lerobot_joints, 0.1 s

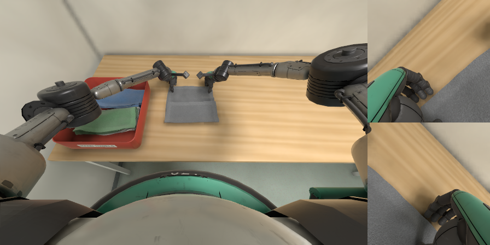R joints 85 25 -119 63 62 -30 57, 638 -147 817, -1 -1 -100, 99 13 -1, 43, tips 15 18 124, 21 76 125, 4 76 125, -13 77 122, -28 78 109. L joints 66 16 -84 56 41 -45 48, 643 62 817, 1 0 -100, -99 14 -1, 43, tips 15 -18 125, 21 -76 125, 4 -76 125, -13 -77 121, -28 -78 109. Torso joints 316. Base. Head 0 57. Camera 92 0 1355, 49 0 -87, 0 -100 0
{"right_j1.pos": 84.8, "right_j2.pos": 24.9, "right_j3.pos": -118.8, "right_j4.pos": 62.6, "right_j5.pos": 62.1, "right_j6.pos": -30.1, "right_j7.pos": 56.8, "right_grip.pos": 45, "right_thumb_x.pos": 14.6, "right_thumb_y.pos": 17.9, "right_thumb_z.pos": 124.5, "right_index_x.pos": 20.6, "right_index_y.pos": 75.7, "right_index_z.pos": 125.4, "right_middle_x.pos": 3.9, "right_middle_y.pos": 75.6, "right_middle_z.pos": 125.4, "right_ring_x.pos": -12.6, "right_ring_y.pos": 76.5, "right_ring_z.pos": 121.7, "right_little_x.pos": -27.6, "right_little_y.pos": 78.2, "right_little_z.pos": 109.0, "left_j1.pos": 66.4, "left_j2.pos": 16.4, "left_j3.pos": -84.1, "left_j4.pos": 55.6, "left_j5.pos": 41.5, "left_j6.pos": -44.6, "left_j7.pos": 47.7, "left_grip.pos": 45, "left_thumb_x.pos": 14.8, "left_thumb_y.pos": -17.9, "left_thumb_z.pos": 124.6, "left_index_x.pos": 21.3, "left_index_y.pos": -75.7, "left_index_z.pos": 125.2, "left_middle_x.pos": 4.3, "left_middle_y.pos": -76.1, "left_middle_z.pos": 125.2, "left_ring_x.pos": -12.7, "left_ring_y.pos": -76.6, "left_ring_z.pos": 121.2, "left_little_x.pos": -27.9, "left_little_y.pos": -77.8, "left_little_z.pos": 109.0, "t1.pos": 316.2, "forward.pos": 0.0, "left.pos": 0.0, "turn_left.pos": 0.0, "pan.pos": 0.0, "tilt.pos": 57.2}

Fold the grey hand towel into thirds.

{"right_j1.pos": 84.5, "right_j2.pos": 25.1, "right_j3.pos": -118.9, "right_j4.pos": 62.8, "right_j5.pos": 61.2, "right_j6.pos": -29.9, "right_j7.pos": 57.6, "right_grip.pos": 23, "right_thumb_x.pos": 14.6, "right_thumb_y.pos": 29.9, "right_thumb_z.pos": 124.5, "right_index_x.pos": 20.6, "right_index_y.pos": 63.7, "right_index_z.pos": 125.4, "right_middle_x.pos": 3.9, "right_middle_y.pos": 63.6, "right_middle_z.pos": 125.4, "right_ring_x.pos": -12.6, "right_ring_y.pos": 64.5, "right_ring_z.pos": 121.7, "right_little_x.pos": -27.6, "right_little_y.pos": 66.2, "right_little_z.pos": 109.0, "left_j1.pos": 66.2, "left_j2.pos": 16.6, "left_j3.pos": -84.2, "left_j4.pos": 55.9, "left_j5.pos": 41.1, "left_j6.pos": -44.4, "left_j7.pos": 48.0, "left_grip.pos": 23, "left_thumb_x.pos": 14.8, "left_thumb_y.pos": -29.9, "left_thumb_z.pos": 124.6, "left_index_x.pos": 21.3, "left_index_y.pos": -64.7, "left_index_z.pos": 125.2, "left_middle_x.pos": 4.3, "left_middle_y.pos": -64.0, "left_middle_z.pos": 125.2, "left_ring_x.pos": -12.7, "left_ring_y.pos": -64.6, "left_ring_z.pos": 121.2, "left_little_x.pos": -27.9, "left_little_y.pos": -65.8, "left_little_z.pos": 109.0, "t1.pos": 316.0, "forward.pos": -0.2, "left.pos": 0.0, "turn_left.pos": 0.0, "pan.pos": 0.0, "tilt.pos": 57.2}
